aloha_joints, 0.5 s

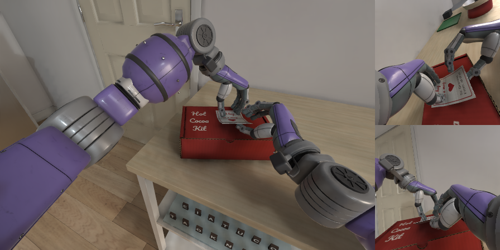R joints 87 55 -63 133 -17 -57 122, 589 -87 872, 67 59 -44, 72 -38 59, 25, tips 15 23 125, 21 63 125, 4 63 125, -13 64 121. L joints 117 7 -50 61 75 -81 -21, 653 -59 850, -4 -3 -100, -41 91 -2, 31, tips 15 -24 124, 21 -70 125, 4 -70 125, -13 -71 122. Torso joints 210. Base. Camera 230 12 1104, 80 11 -60, 13 -99 0
[2.050, 0.124, -0.875, 1.058, 1.309, -1.419, -0.360, 0.32, 0.015, -0.024, 0.124, 0.021, -0.070, 0.125, 0.004, -0.070, 0.125, -0.013, -0.071, 0.122, 1.522, 0.963, -1.094, 2.322, -0.292, -0.989, 2.131, 0.26, 0.015, 0.023, 0.125, 0.021, 0.063, 0.125, 0.004, 0.063, 0.125, -0.013, 0.064, 0.121, 0.210, 0.000, 0.000, 0.000]

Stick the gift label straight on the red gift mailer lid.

[2.042, 0.126, -0.876, 1.061, 1.308, -1.413, -0.362, 0.33, 0.015, -0.024, 0.125, 0.021, -0.069, 0.125, 0.004, -0.071, 0.126, -0.013, -0.071, 0.122, 1.469, 1.035, -1.073, 2.416, -0.314, -1.013, 2.150, 0.18, 0.015, 0.031, 0.125, 0.021, 0.063, 0.125, 0.004, 0.063, 0.125, -0.013, 0.063, 0.122, 0.210, 0.000, 0.000, -0.001]
